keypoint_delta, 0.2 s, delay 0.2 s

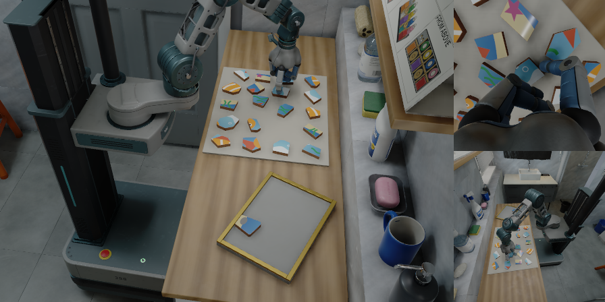R 212 995 1342, 0 100 0, 95 1 -30, 0, tips 0 22 127, 39 0 157, 0 -18 95, -39 0 158. Base. Camera 1047, 1 71 71, 100 -2 0

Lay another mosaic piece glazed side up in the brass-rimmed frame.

R500522503501500499501500499t500506494i501500500m500495500r500500500 B500500500
